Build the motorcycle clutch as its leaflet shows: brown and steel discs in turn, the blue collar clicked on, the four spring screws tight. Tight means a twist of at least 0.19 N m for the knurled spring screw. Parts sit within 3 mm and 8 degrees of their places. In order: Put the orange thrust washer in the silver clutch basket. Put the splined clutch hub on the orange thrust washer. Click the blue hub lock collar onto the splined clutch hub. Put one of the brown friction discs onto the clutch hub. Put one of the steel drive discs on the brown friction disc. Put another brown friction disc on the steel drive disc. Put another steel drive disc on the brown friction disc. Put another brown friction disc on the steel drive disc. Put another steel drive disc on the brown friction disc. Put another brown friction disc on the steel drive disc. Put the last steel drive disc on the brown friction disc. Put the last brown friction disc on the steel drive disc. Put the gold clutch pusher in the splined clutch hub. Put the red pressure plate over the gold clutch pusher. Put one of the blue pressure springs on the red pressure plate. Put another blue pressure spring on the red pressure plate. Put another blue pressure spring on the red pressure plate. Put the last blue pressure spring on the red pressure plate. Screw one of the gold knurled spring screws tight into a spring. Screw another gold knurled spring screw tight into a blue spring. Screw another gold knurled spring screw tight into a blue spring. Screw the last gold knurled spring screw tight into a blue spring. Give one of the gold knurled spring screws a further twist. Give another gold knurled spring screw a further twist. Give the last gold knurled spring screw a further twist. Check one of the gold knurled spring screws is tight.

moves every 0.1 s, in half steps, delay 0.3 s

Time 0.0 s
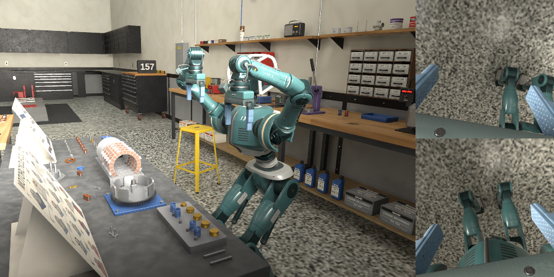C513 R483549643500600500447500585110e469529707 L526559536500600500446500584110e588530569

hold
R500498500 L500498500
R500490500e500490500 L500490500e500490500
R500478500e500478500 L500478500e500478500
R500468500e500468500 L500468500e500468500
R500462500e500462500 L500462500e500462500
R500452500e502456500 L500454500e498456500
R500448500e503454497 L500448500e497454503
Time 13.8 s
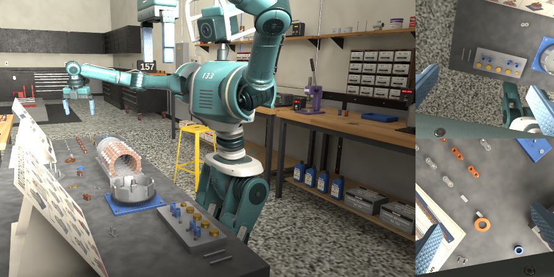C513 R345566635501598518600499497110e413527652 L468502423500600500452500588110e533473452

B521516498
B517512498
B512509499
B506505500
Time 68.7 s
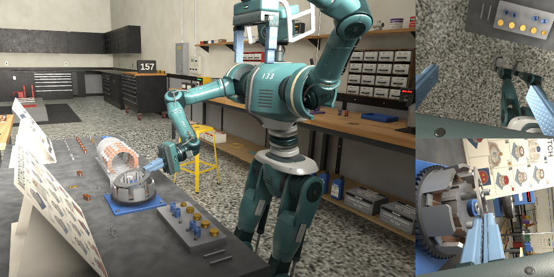C513 R444596518428524434483403484001e462546616 L523502441500600500454500589110e588473468

hold
hold
hold
R500498500500500500514
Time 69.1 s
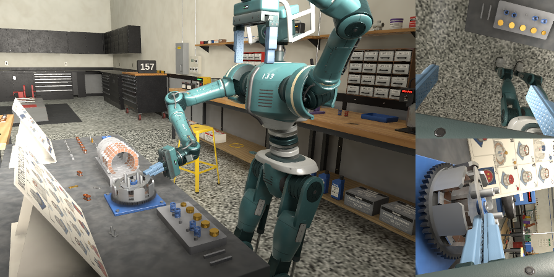C513 R444599518428524434483403484001e463548616 L523502441500600500454500589110e588473468

R500498500500500500512
hold
hold
R505498505
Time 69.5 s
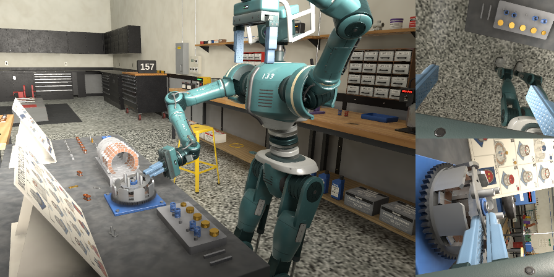C513 R444599518428524434483403483013e463547616 L523502441500600500454500589110e588473468

R513496513
R520494518
R523494519
R518496515
R508498508
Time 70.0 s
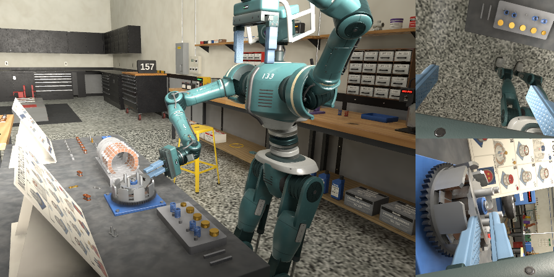C513 R446598520428524434483403483013e462547618 L523502441500600500454500589110e588473468

hold
hold
R504492509499502496500
R507484521496504491500
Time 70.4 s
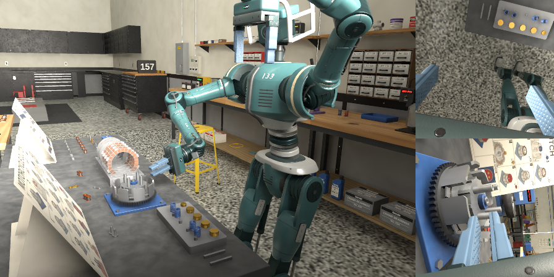C513 R449597522428524434483403484013e462547619 L523502441500600500454500589110e588473468

R497478540487510476500e493484541
R483478553477518460509
R476482557473524453500
R477484552473526453500
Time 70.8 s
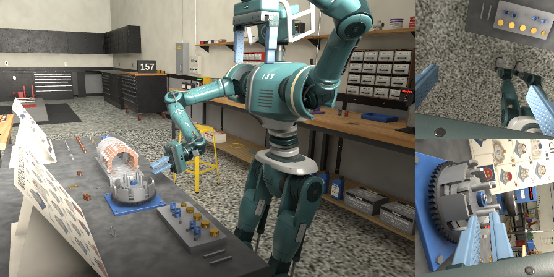C513 R450595526428526435477404486013e461546624 L523502441500600500454500589110e588473468

R478486550473528453500
R480488548473528455500e505490550
R480488548474530457500
R478488548474534457500
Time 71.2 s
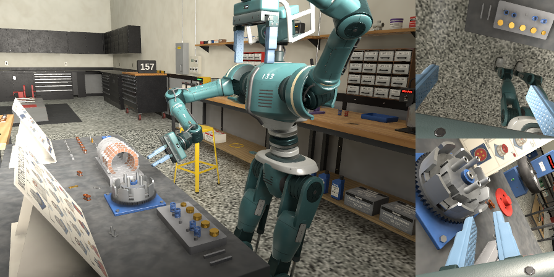C513 R445591537428539442446417511022e462545638 L523502441500600500454500589110e588473468

R477490546474536459500
R478492548474536459500
R478492548475538461500
R476490548475540462500e508486537
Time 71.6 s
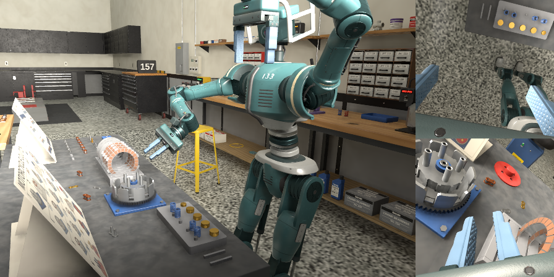C513 R441588547430551450429443541022e463543647 L523502441500600500454500589110e588473468

R474490551476540464500
R473492553476542464500
R471496554478542468500
R466500549481538471500
